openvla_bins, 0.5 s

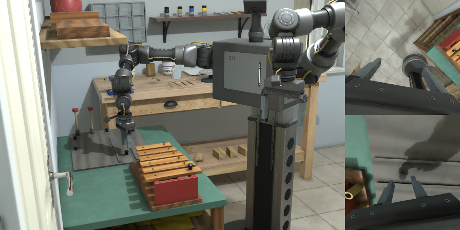R -218 137 1893, 2 96 29, -53 -24 81, 44. L 333 10 1220, 3 96 29, -72 -18 67, 110. Base. Camera 740, -3 -96 -29

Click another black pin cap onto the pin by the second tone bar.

127 148 134 127 129 126 103 128 128 128 128 128 128 255 128 128 128
